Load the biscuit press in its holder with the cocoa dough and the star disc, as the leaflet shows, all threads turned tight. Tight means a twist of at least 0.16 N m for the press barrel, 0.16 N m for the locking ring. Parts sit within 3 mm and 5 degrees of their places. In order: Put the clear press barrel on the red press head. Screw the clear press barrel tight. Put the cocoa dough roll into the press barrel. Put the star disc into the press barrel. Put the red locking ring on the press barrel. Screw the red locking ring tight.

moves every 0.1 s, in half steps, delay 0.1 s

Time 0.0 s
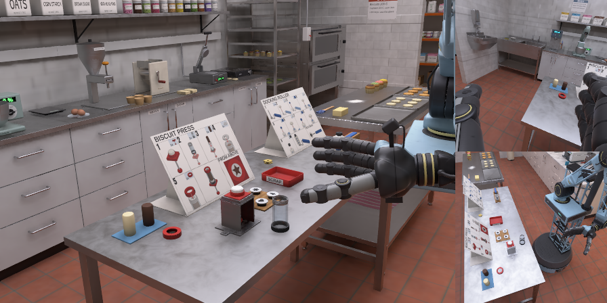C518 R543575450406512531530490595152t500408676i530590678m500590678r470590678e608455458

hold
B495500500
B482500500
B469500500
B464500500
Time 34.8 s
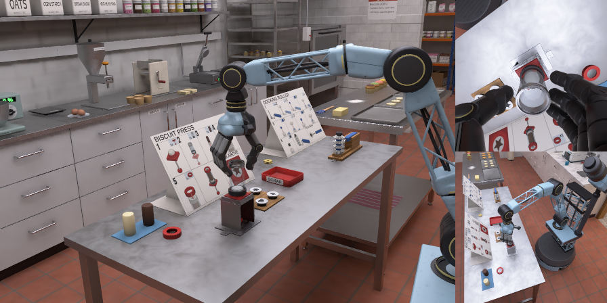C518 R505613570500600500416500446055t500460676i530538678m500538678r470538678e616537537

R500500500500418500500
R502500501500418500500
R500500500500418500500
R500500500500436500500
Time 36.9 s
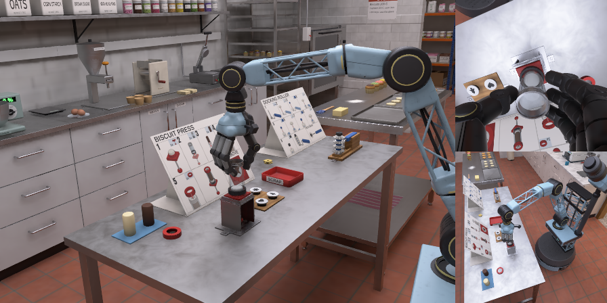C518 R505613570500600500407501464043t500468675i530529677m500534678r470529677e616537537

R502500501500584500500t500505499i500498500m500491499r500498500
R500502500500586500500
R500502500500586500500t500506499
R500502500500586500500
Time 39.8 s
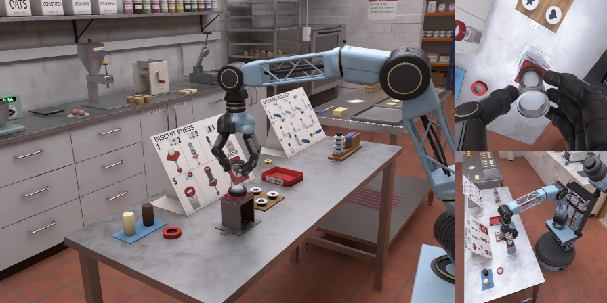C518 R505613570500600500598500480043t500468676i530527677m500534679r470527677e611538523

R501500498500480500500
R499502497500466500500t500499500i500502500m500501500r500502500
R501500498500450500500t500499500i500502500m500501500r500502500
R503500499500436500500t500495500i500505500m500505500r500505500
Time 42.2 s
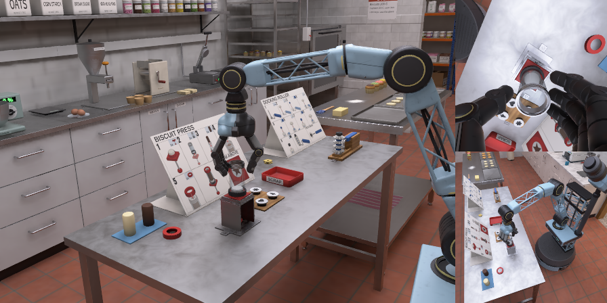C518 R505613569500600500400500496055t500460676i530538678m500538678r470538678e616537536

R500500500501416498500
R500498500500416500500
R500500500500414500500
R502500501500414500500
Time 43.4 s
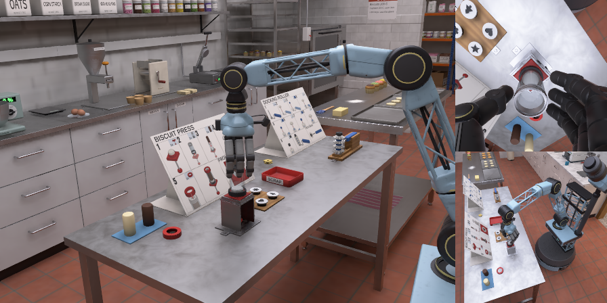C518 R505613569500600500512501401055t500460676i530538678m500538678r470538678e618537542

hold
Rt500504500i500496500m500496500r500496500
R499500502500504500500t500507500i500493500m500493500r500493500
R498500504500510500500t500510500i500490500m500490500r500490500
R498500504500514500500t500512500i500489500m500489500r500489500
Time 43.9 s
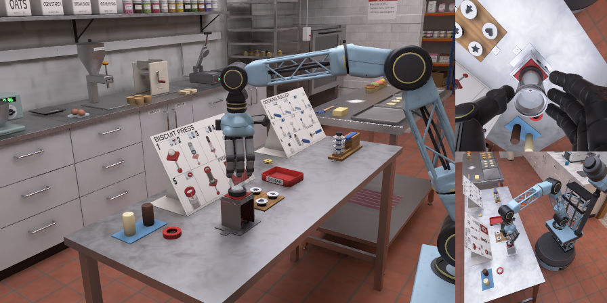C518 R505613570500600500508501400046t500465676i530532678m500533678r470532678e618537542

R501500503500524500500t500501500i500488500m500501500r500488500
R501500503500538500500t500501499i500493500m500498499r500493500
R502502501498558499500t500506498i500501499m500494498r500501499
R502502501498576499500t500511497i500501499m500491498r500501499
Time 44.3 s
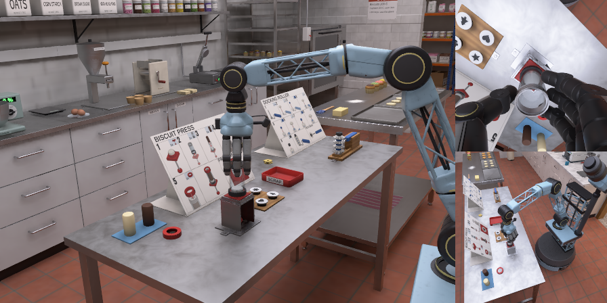C518 R505613570500600500486500401045t500466676i530522678m500535679r470522678e617537541

R502500501500584500500t500515496i500499499m500489498r500499499
R503500499500584500500i500498499r500498499
R501500498500584500500i500497499m500486497r500497499
R501500498500586500500m500485497r500497499
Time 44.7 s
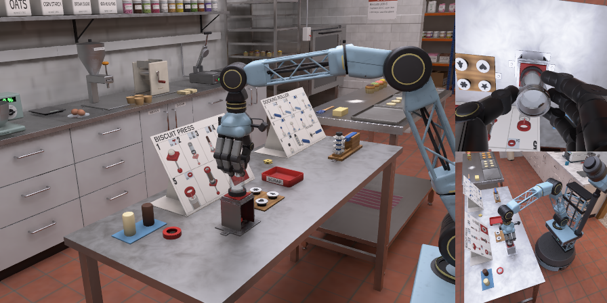C518 R506613570500600500425500433043t500470675i530522676m500536679r470523677e617537538

R501500498500586500500m500484497
R501500498500584500500
R501500498500584500500
R501500498500586500500
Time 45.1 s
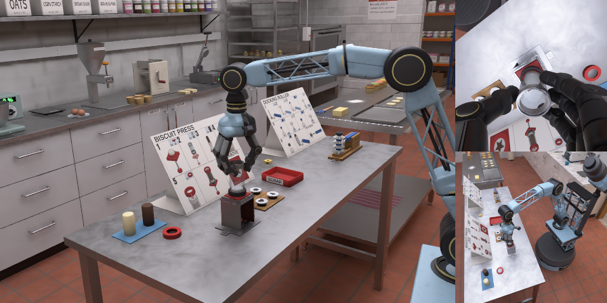C518 R506613569500600500400500492043t500470675i530521676m500536679r470522677e616537536

R502500501500586500500
R500500500500584500500
R501500498500584500500
R501502498500586500500
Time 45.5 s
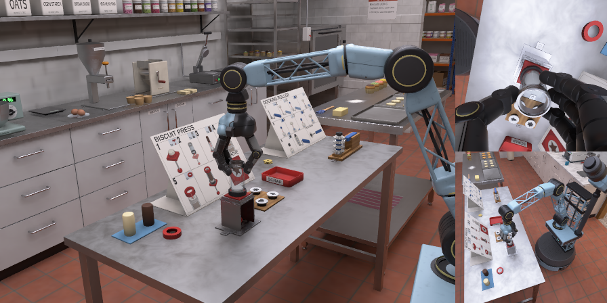C518 R506613569500600500411500546043t500470675i530521676m500536679r470522677e616537533

R500500500500586500500
R498502499498584499500
R499502497498584499500
R500502500500584500500
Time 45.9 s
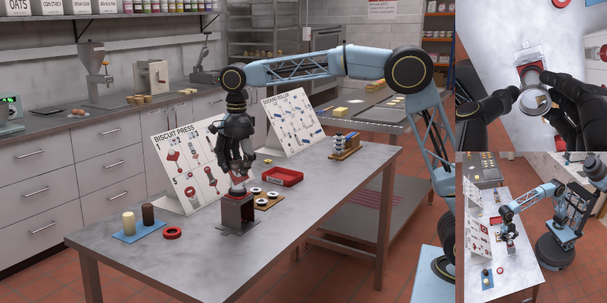C518 R505614569500600500464500593043t500470675i530521676m500536679r470522677e615537531

R500502500500584500500
R498502499498586499500
R500502500498578499500
R500502500500554500500
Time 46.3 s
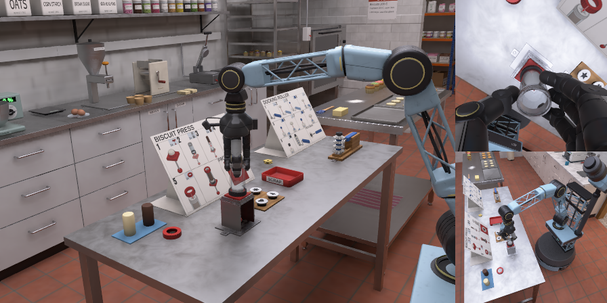C518 R505613569500600500520500598042t500470675i530521676m500536679r470522677e613537529

R500502500500536500500
R500502500500530500500
R500502500500530500500
R500502500500530500500
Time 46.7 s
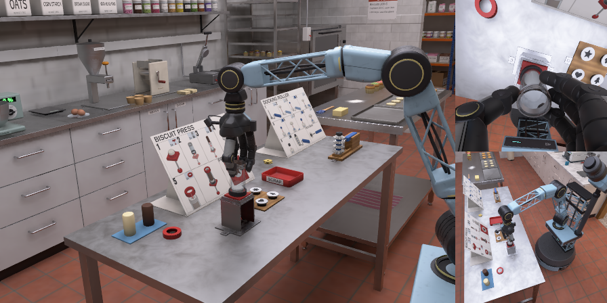C518 R505613569500600501549499587042t500470675i530521676m500536679r470522677e613537528

R500502500499530502500
R500502500499530502500
R502502501500526500500
R501502498498520499500
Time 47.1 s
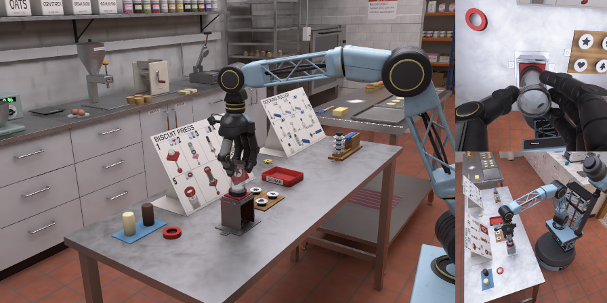C518 R505614569500600501567499575042t500470675i530521676m500536679r470522677e613537527

R501502498498514499500
R502502501500510500500
R500502500500510500500
R502502501500512500500
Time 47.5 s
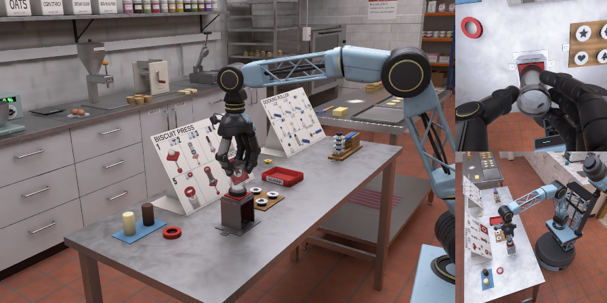C518 R505613569500600501572499569043t500470675i530521676m500536679r470522677e612537527

R500500500500496500500
R502500501500492500500
hold
Rt500511497m500483496
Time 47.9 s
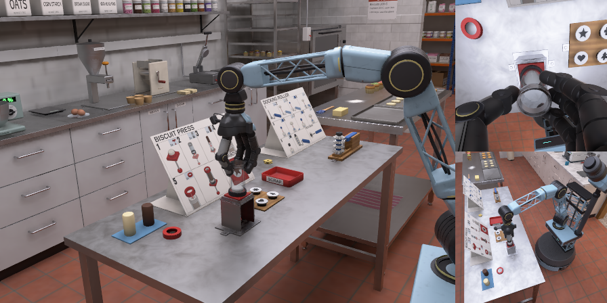C518 R505613569500600501572499570043t500470675i530521676m500536679r470521676e612537527

R500500500
Rt500507499m500489498r500500501
Rt500501500m500498500r500500501
Rt500499500i500501500m500501500r500501500
hold
Rt500500499i500502500m500501500r500502499
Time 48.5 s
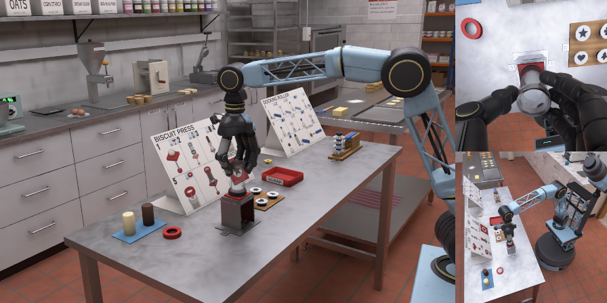C518 R504613569500600501572499570046t500468676i530521676m500537679r470521677e612537527

Rt500499500i500502500m500501500r500502500
Rt500496500i500505500m500504500r500505500
Rt500492500i500512501m500506499r500512501
Rt500489500i500514501r500514501
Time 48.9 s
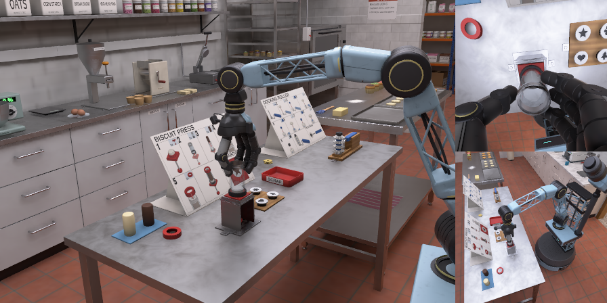C518 R505614569500600501572499570052t500465676i530526676m500540679r470526677e612537527

Rt500493500i500511501m500502499
Rt500498500i500507501m500499500r500507501
Rm500498500
Rm500497500
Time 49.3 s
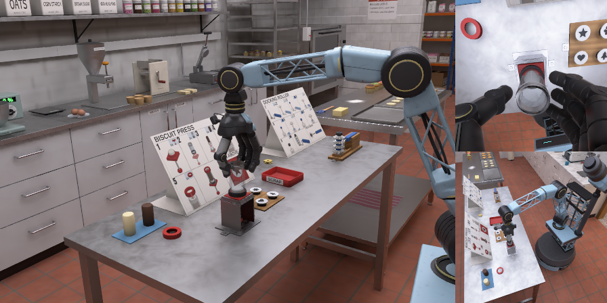C518 R505613569500600501572499570060t500459676i530538678m500542678r470538678e612537527

Rm500497500
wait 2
R503478499t500502500i500498500m500497500r500497500
R509456496t500501500i500499500m500499500r500499500
R532440487500496504500t500506499i500497499m500497499r500497499
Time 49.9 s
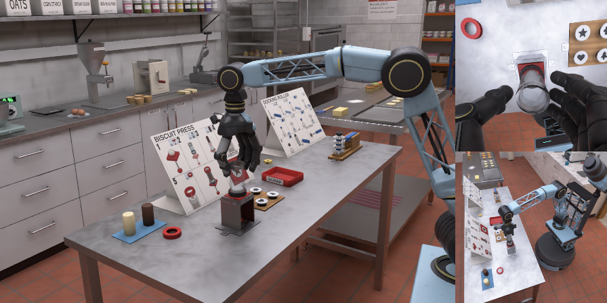C518 R505609569500600501572499570055t500460676i530537678m500538678r470537678e614537526

R558440476501494507500t500502500i500498500m500498500r500499500
R578446466502492510500t500504500i500498500m500497500r500498500
R580460463502490510500t500500501i500500501m500499500r500500501
R541458469502488510500
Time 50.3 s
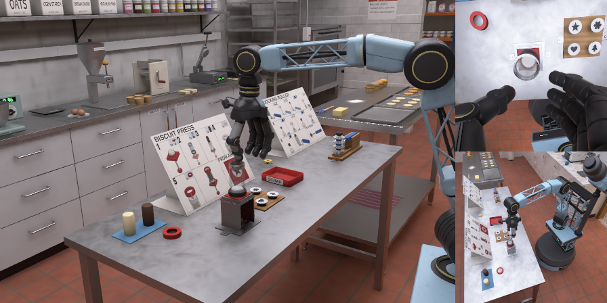C518 R518599563494600502568503573049t500463675i530535678m500536678r470535678e634530523

R486450479503486511500
R435458495502486513500
R410468509502486513500
R398476519504486513500
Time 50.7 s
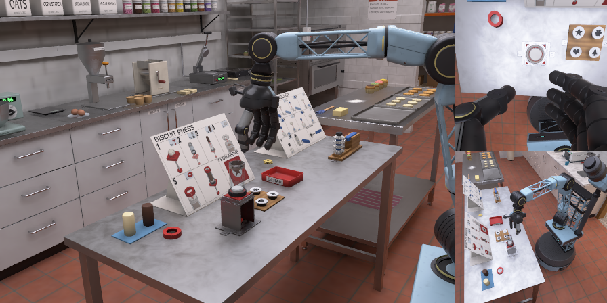C518 R510588561483599503559508581050t500462676i530536678m500536678r470536678e631531523

R394480517505486516500
R396478518506484519500
R398476519506484519500
R396478518506484519500
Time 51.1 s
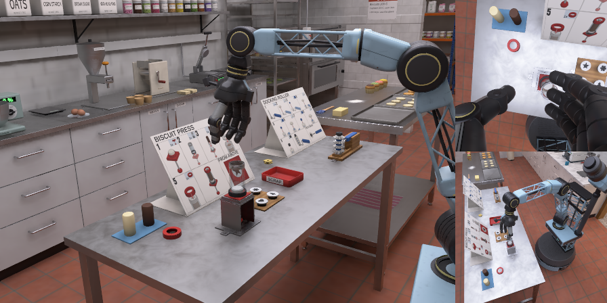C518 R490584564474596504549510587050t500462676i530536678m500536678r470536678e615536526

R395480520508486520500
R395492520509486518500
R396504518509486518500
R398526519508486520500
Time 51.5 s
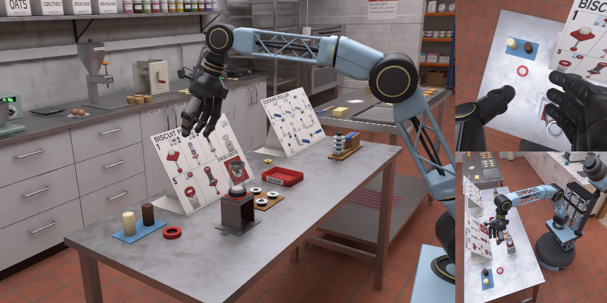C518 R467581568462592506538510592050t500462676i530536678m500536678r470536678e599544530

R408546517509486518500
R423570514509486518500
R438588511510486519500
R455596508510488519500
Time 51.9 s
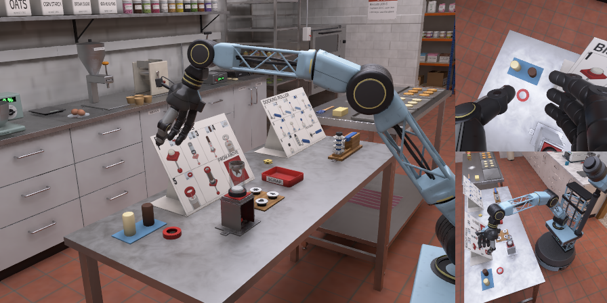C518 R448593571451587506527508596050t500462676i530536678m500536678r470536678e592549533

R468604506510490516500
R473608504509490514500
R475608505509490514500
R475604505507492513500
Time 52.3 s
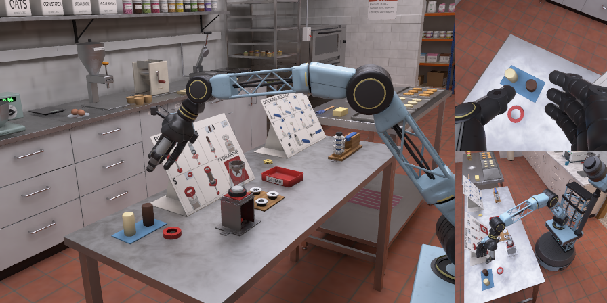C518 R441614572442581508518503598050t500462676i530536678m500536678r470536678e591550534

R478600502506494510500
R483582502505496507500
R487562502
R492534503
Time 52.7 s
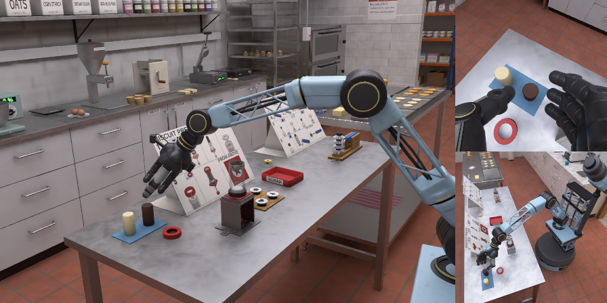C518 R436635573436577508513500599050t500462676i530536678m500536678r470536678e588553536

hold
hold
R503500499
hold
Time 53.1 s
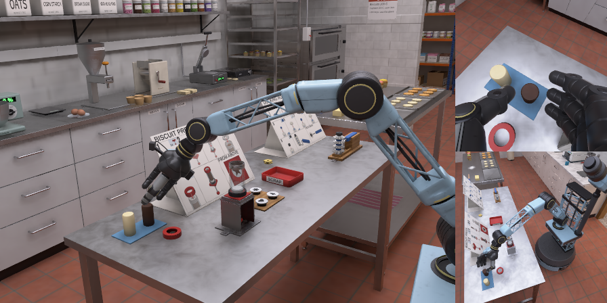C518 R435636573436577508513500599050t500462676i530536678m500536678r470536678e587553536

R498508499t500503500i500497500m500497500r500497500
R493528501t500504499i500498499m500499500r500498499
R490544502t500501500i500499500r500498500
R490544502t500502500i500499500m500499500r500499500
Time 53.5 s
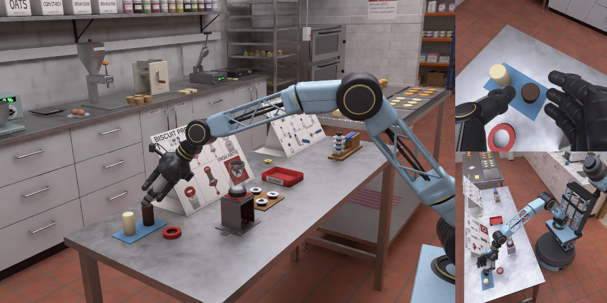C518 R434640573436577508513500599046t500464676i530534678m500534678r470534678e585555536

R493530501t500506499i500497500m500497500r500497500
R496514500t500501500i500499500m500499500r500499500
Ri500499500m500499500
hold
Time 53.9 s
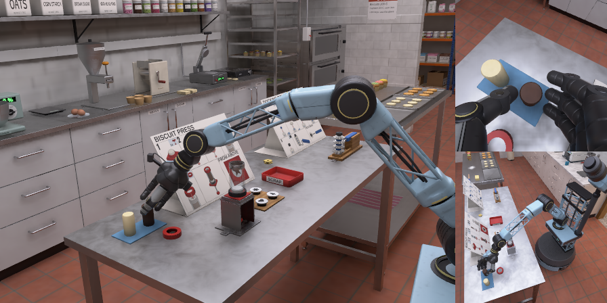C518 R433646573436577508513500599043t500466676i530533678m500533678r470532678e583556537

hold
Rt500503500i500497500m500497500r500497500
Rt500505500i500493500m500494500r500495500
Ri500495500m500495500r500495500
Rt500505500i500495500m500495500r500495500
Rt500501500i500495500m500495500r500495500
